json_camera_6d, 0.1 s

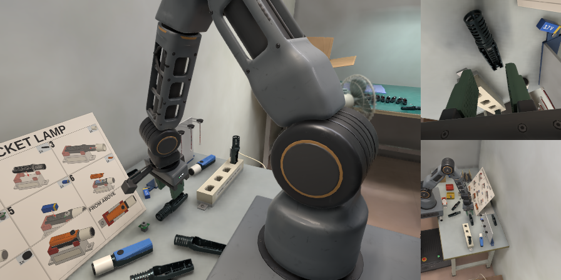R -104 122 729, 2 70 71, -78 -43 45, 38. Base. Camera 490, 0 -92 -40
{"arm": {"position": [-0.104, 0.122, 0.729], "rotation": [-0.620, 0.568, -0.541, -0.784, -0.432, 0.446], "gripper": 0.038}, "base": [0.000, 0.000, 0.000]}

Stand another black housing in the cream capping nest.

{"arm": {"position": [-0.121, 0.132, 0.719], "rotation": [-0.530, 0.661, -0.532, -0.844, -0.348, 0.408], "gripper": 0.038}, "base": [0.000, 0.000, 0.000]}
